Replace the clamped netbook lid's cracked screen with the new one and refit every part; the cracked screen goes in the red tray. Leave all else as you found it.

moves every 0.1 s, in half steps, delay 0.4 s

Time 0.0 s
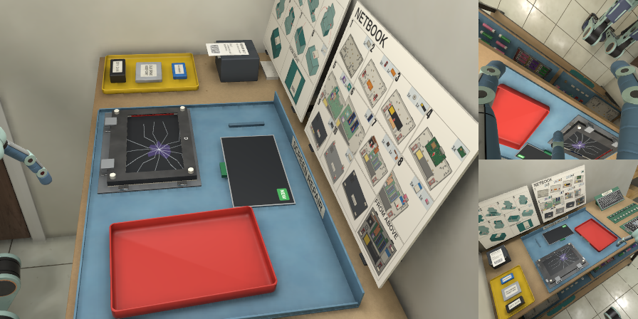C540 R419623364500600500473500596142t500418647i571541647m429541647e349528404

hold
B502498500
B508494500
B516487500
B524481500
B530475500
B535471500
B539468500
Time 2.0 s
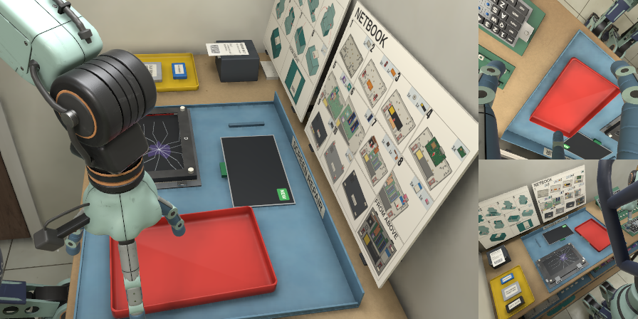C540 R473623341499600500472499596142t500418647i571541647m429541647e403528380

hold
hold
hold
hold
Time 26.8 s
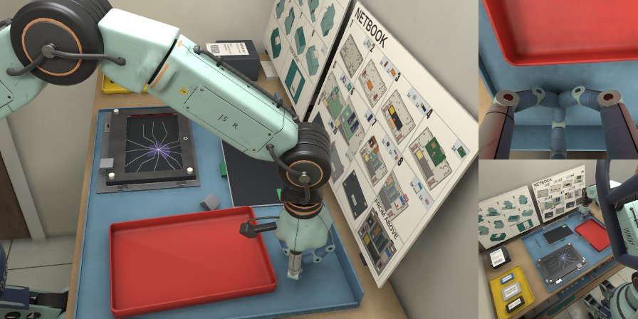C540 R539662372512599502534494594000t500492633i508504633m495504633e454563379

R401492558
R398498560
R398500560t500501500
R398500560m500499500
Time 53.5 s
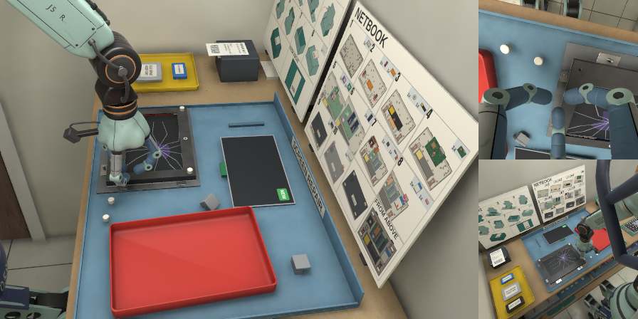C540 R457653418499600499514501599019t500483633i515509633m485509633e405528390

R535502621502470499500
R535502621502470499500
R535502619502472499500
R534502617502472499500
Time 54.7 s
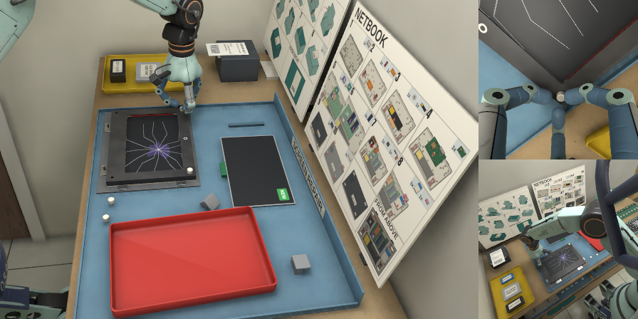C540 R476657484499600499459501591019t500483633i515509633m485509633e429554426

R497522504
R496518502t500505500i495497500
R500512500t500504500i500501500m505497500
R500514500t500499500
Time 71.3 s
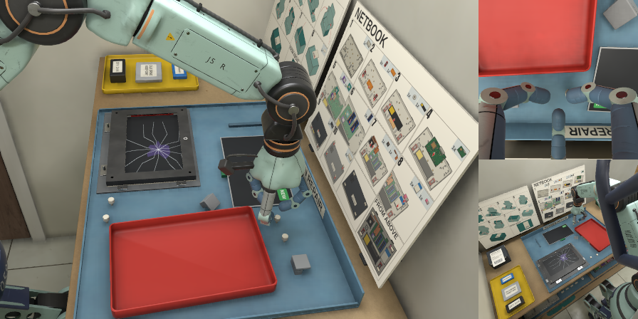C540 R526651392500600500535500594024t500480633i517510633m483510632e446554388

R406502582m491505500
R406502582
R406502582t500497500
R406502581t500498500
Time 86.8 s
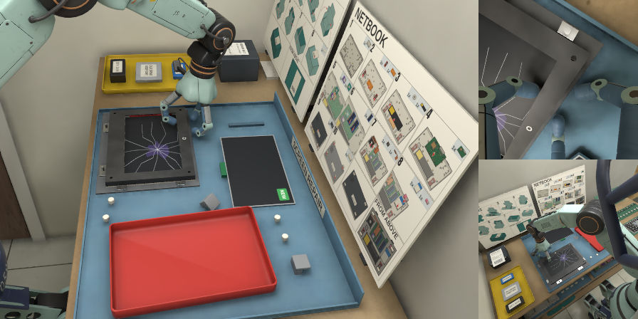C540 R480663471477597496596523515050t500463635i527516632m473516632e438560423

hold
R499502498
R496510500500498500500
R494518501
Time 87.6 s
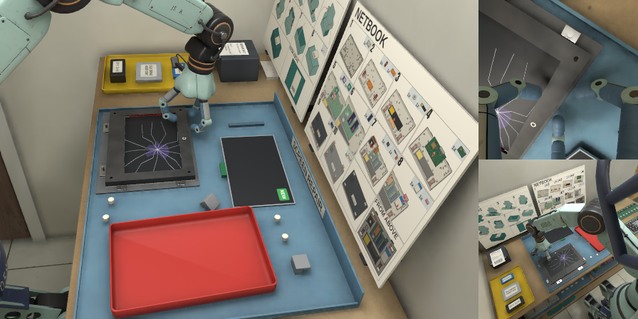C540 R479661471478597496596523516046t500469633i527516632m473516632e437558423

R500506500
Rm500500501
hold
hold
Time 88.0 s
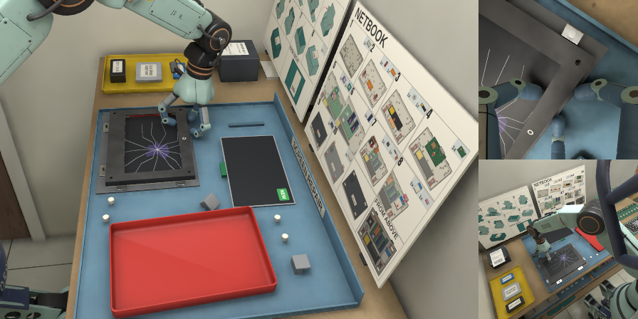C540 R479663471478597496596523517046t500469633i527515632m473515632e437559423

Rt500511500i490495501m510495501
R503504501
Rt500507500i490494500m510494500
R503508501t500502499i498498498m502498498
R503508501t500513492i486490487m514490487
Rt500523485i475484475m525484475
Rt500528481i472482469m528482469
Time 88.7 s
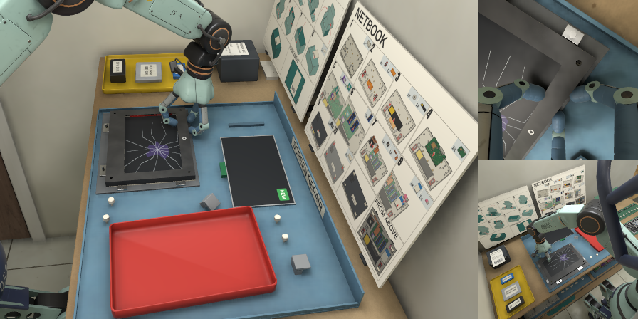C540 R478663471478597496596523517033t500473633i520512633m480512633e437560423

Ri480484478m520483478
Rt500529482i481483480m518483481
Rt500526485i483484483m516484484
Rt500522488i482484482m517484483
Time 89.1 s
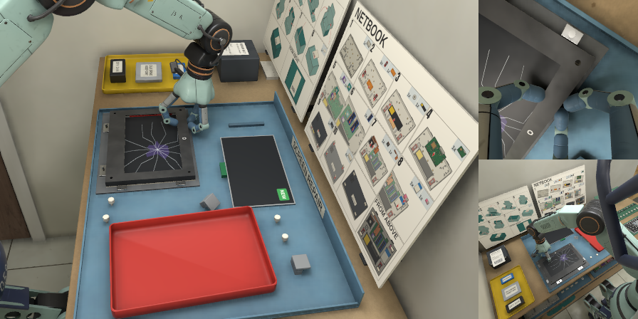C540 R479663471477597496596523517019t500474631i508510625m493510625e437560423

Rt500517492i480484480m519485481
Rt500518491m520484480
Rt500516493i482485483m517486484
Rt500513494i485487486m514487487
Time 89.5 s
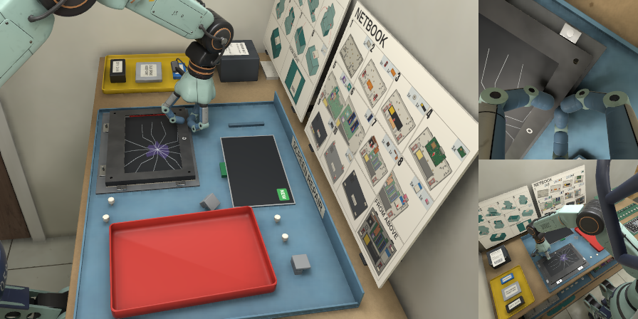C540 R479663472477597496596523517008t500486626i507508627m494508626e437560423

Rt500510496i489490490m510490490
Rt500506498i494492493m506492494
Rt500504500i497494496m503494497
R497512499t500503501i498495498m502496498
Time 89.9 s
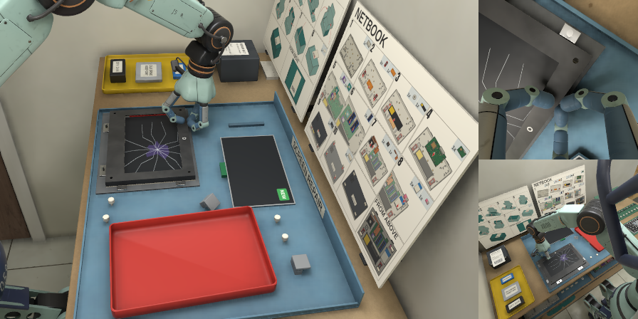C540 R479662472478597496596523517007t500486628i506508629m494508629e437560423

R497506499t500499502i503498500m497499500
R497498499t500490504i512504503m487504503
R497494499t500484506i519508504m481508504
R497490499t500483505i519508503m481508503
R498488501503500492500t500487504i511505501m489505502
R496488502504500485500t500496500
R496490502503500483500t500500499
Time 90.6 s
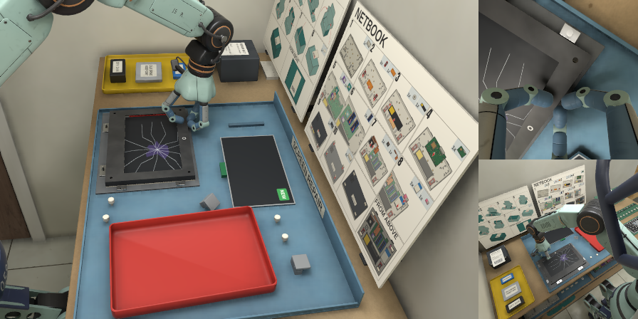C540 R479662472478597496596523517017t500481630i512509631m488509630e437559423

R496492502503500483500t500502498m499500500
R498496501501500488500t500502499
R500498500
hold
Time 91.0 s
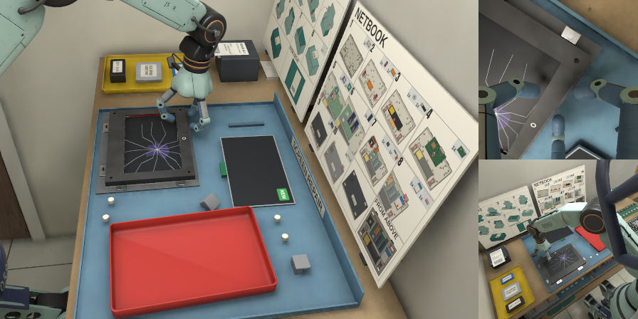C540 R479660472483599497597517517047t500467635i526515633m474515633e434556422

hold
hold
R497512499
R497522499
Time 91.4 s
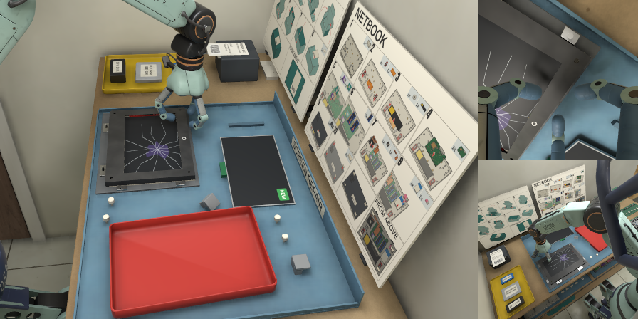C540 R479659472491600498598509517046t500469633i527516633m473515633e431552420

R500522500
R500516500
R500512500
R500512500
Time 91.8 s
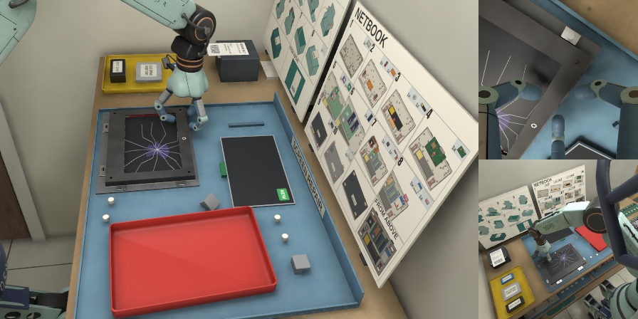C540 R478661472491600498598509517046t500469633i527516633m473515633e432553421

hold
hold
Rt500499503
hold
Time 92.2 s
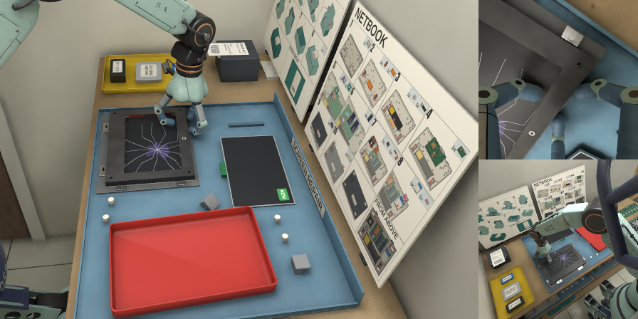C540 R478663472491600498598509517046t500470631i527516633m473515633e432554422

Rt500503503i495497500m506497500
Rt500510502i490494500m511494500
Rt500512502i490494500m511494500
R504510500i489494500m511493500
Rt500500499i495496496m505496496
Rt500508495i486490488m514490487
Rt500516490i479486478m521485477
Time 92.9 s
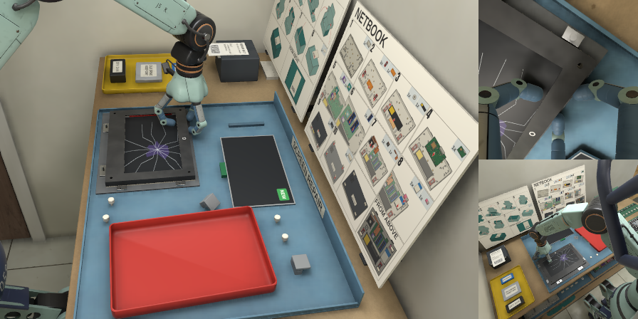C540 R478663472491600498598510517042t500471631i525514633m475514633e433554422

Rt500518491i480485480m521485479
Rt500521491i483485484m517485484
Ri486485487
Rm515485486
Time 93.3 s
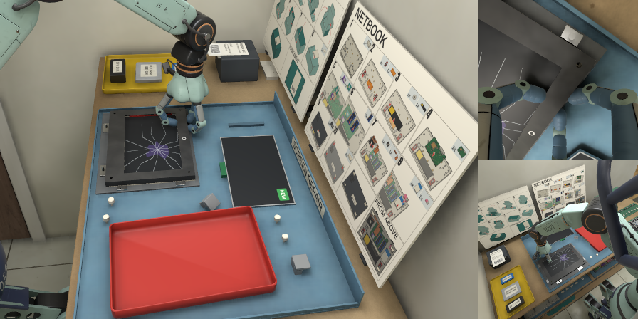C540 R478663472491600498598509517028t500474630i516512632m485512632e433554422

Rt500520490i486485485
hold
R500510500501500497500
R500508500
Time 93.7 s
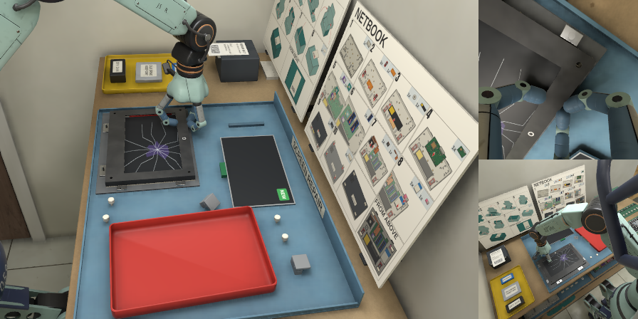C540 R478663472491600498598509517019t500475630i508512627m492512627e433554422

R500508500502500495500
R500508500501500493500
R500508500501500493500
R501508502501498493500
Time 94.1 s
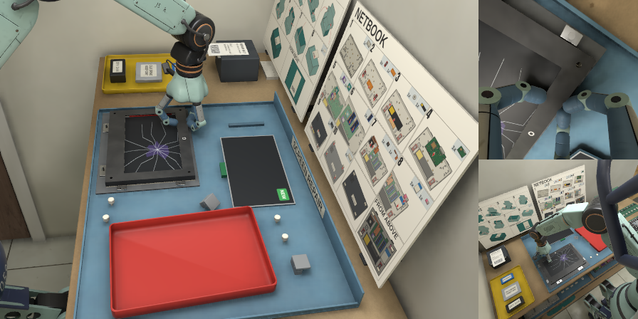C540 R478663472492600499598508517018t500476630i507512628m494512628e432554421

R501508502501498493500
R501506502501500493500
R503506501501500493500t500519491i487484483m514484484
R503506501501500493500
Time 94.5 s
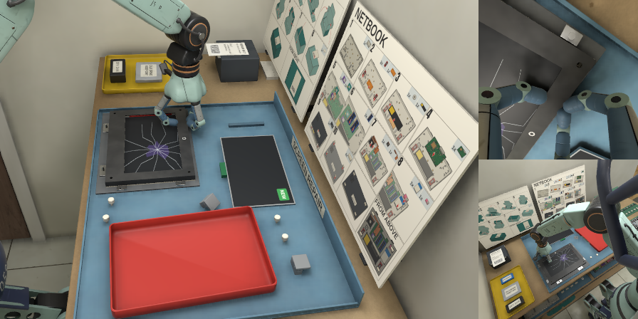C540 R478663472497600500598503517018t500476629i507512628m494512628e431552421

hold
R503506501501500497500
hold
hold
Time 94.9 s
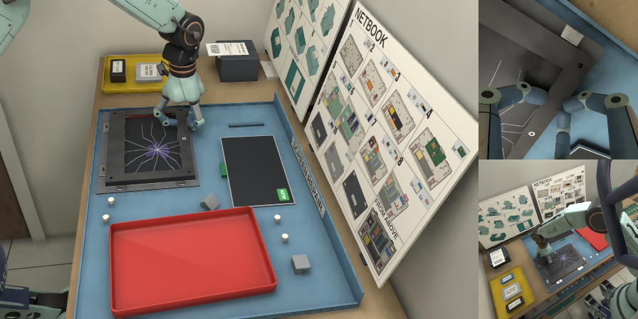C540 R478663472501600500598499517018t500477629i507512629m494512628e430551420

R503506501502500490500t500517492i488485485m511485485
R503504501503500483500t500516493i490486487m510486487
R503502501503500479500t500515495i491486488m509486488
R503500501503500479500t500513496
R503500501504500480500i492487489m508487489
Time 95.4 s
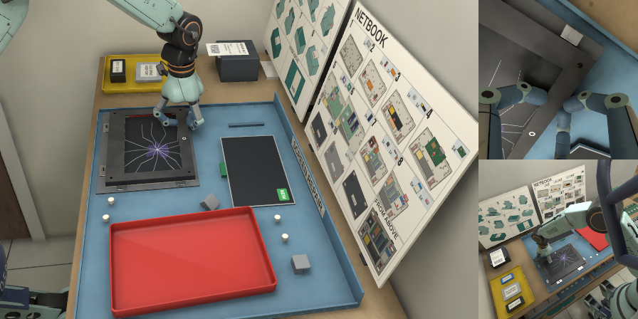C540 R478663472502600501598498517018t500477629i507512629m494512629e429550420

R503498501504498480500
R503498501505498478500t500511497i494489491m505488491
R501498502505500478500
R501500502504500480500t500512496m506488491
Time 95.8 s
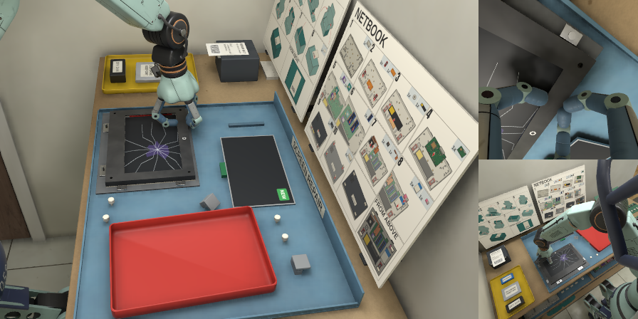C540 R479662472515599502597485517018t500477628i507512630m494512629e426547418

R501500502503500483500i493488490m506488490
Rt500513496m507488490
hold
hold
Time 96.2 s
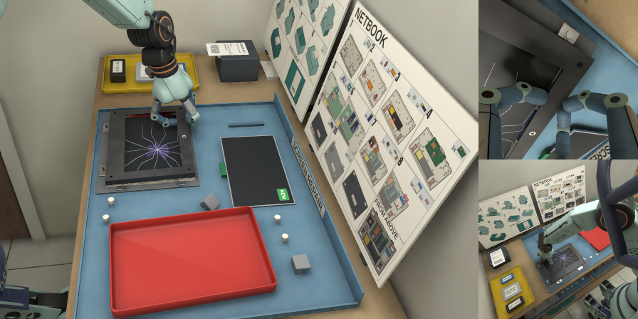C540 R479661472528596505595472517018t500477629i507512630m494512629e422544417

R504510500498500505500
R504514500496500515500t500515494i489490491m510490492
R504512500496500520500i489494494
R504512500495500522500
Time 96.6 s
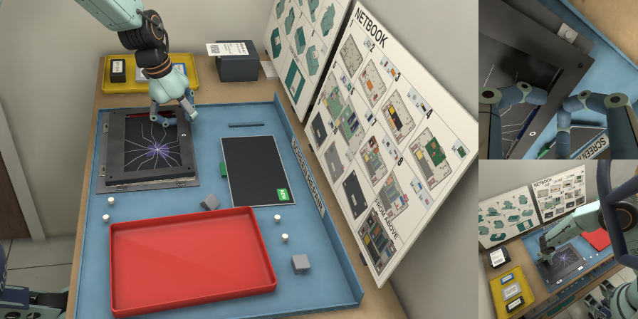C540 R479660472534594506593466516017t500477629i507512630m494512629e421543416

R504516498496502520500i489493492m510492493
R502516499497500517500t500510495i489493492
R500516500498500510500t500508497i491495495m508493495
Rt500505498i494496497m505495498
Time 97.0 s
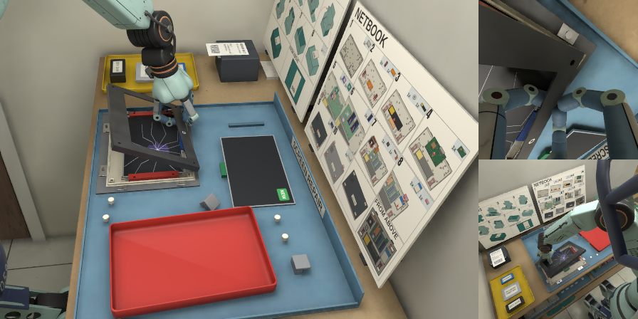C540 R479661472525597505595475517005t500485629i507504627m494505626e423544417

Rt500502500i498498500m502497500
Rt500500501i501500501m498498502
Rt500499502i502500502m497499503
R499514498499500503500t500495503i506502503m493501504
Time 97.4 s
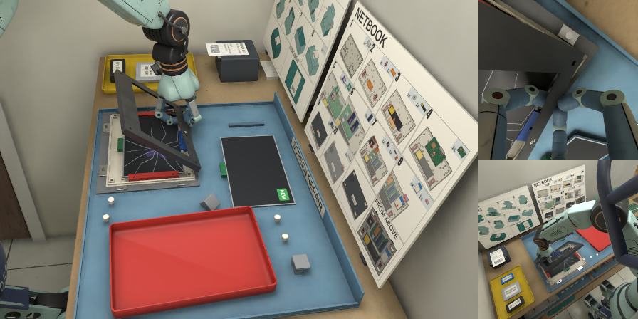C540 R479661472513599503598487518005t500485629i507505627m494506627e426547418

Rt500489504i513506504m485506505
R499510498499500503500t500484506i518509504m480508505
R499508498500500504500t500485505i515508502m481507503
R500504500500500504500t500486505m490505501
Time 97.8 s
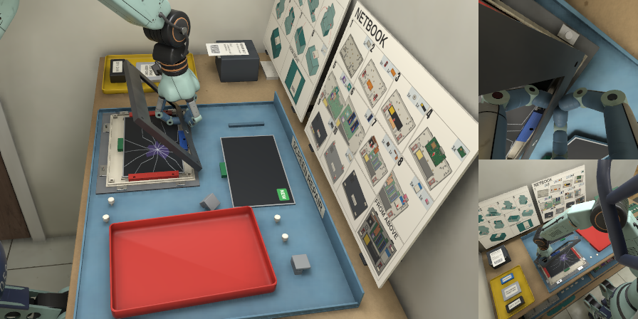C540 R479661472513599503598487517006t500486628i508506628m494507628e426547418

R500506500498500505500t500487505m496502500
R497504499t500488505
R497502499
R497498499t500491504
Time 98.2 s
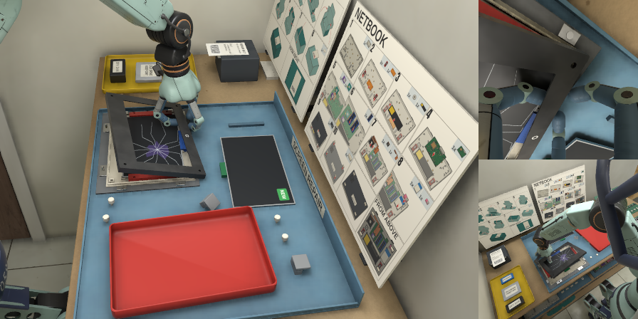C540 R479662472510599502598489518035t500477630i523513633m477514633e427548419

R498492501500500500500
R500486500497500512500
R500480500495500522500t500499501
R500486500497500517500t500502500
